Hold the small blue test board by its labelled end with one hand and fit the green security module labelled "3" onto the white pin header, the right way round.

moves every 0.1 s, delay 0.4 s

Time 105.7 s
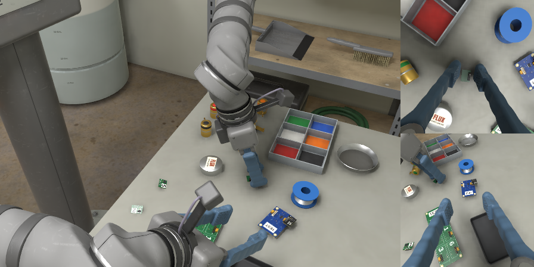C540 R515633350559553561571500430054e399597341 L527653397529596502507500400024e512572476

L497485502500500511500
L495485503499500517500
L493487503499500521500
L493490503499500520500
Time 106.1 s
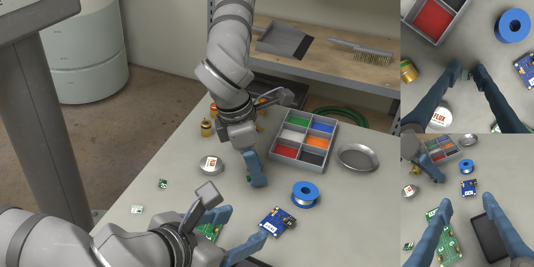C540 R515633350559553561571500430054e399597341 L527652397528596502507500400024e513571477

L494493502499500516500
L496496501499500510500
hold
hold
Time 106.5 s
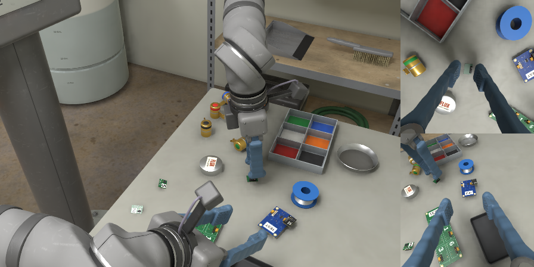C540 R515633350559553561571500430054e399597341 L526647398509600501507500400024e514570479

hold
hold
hold
hold
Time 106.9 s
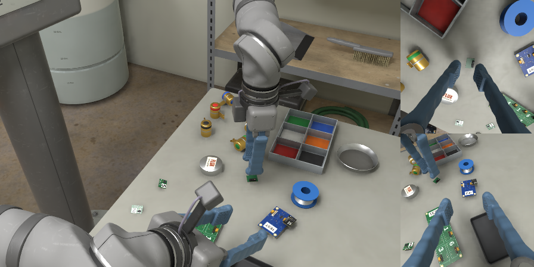C540 R515633350559553561571500430054e399597341 L525646398500600500507500400024e514570480

hold
hold
hold
L500504502
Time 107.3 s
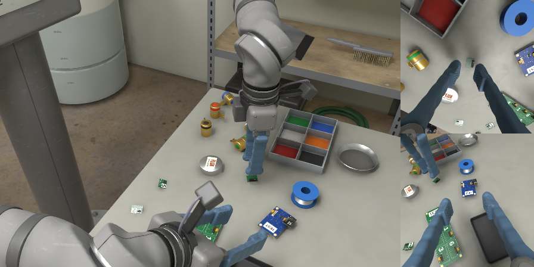C540 R515633350559553561571500430054e399597341 L525646398500600500507500400024e514570480

L500508504500499500500
L500513507500498500500
L499515508500497500500
L499515506
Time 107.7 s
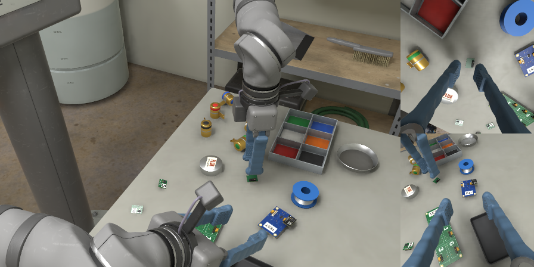C540 R515633350559553561571500430054e399597341 L525647398500600500507500400024e514570480

L499512504
hold
L500504500
L500502499
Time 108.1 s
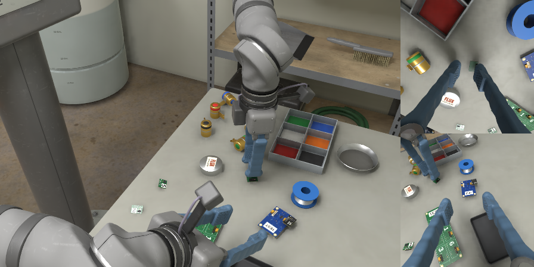C540 R515633350559553561571500430054e399597341 L524651400500600500510500400024e514573482

L500501498
L500501497
L500501496
L500501495
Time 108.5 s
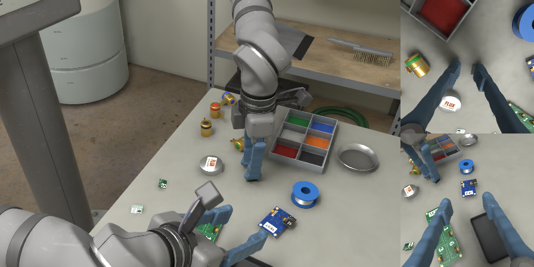C540 R515633350559553561571500430054e399597341 L524653400500600500510500401024e514574482

L500502495
L500502496
L500501496
L500501496
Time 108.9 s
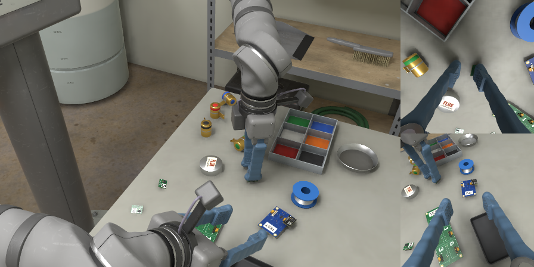C540 R515633350559553561571500430054e399597341 L524652399500600500510500401024e514574481

L500501495
L501500493
L501499491
L502498488
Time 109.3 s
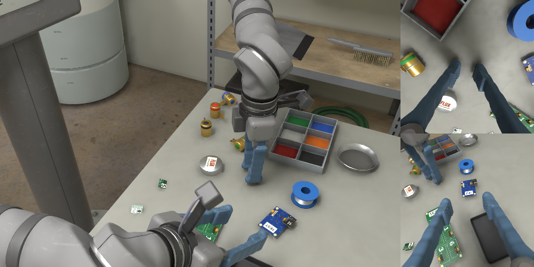C540 R515633350559553561571500430054e399597341 L525653398500600500510500401024e513574479

L501498485
L501498485
L501499487
L501499490
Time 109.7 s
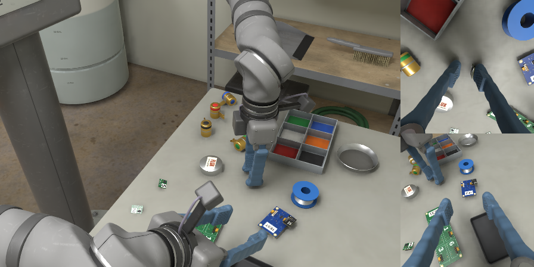C540 R515633350559553561571500430054e399597341 L525653395500600500510500400024e512574477

L501499493
L501500495
L500500496
L501499496
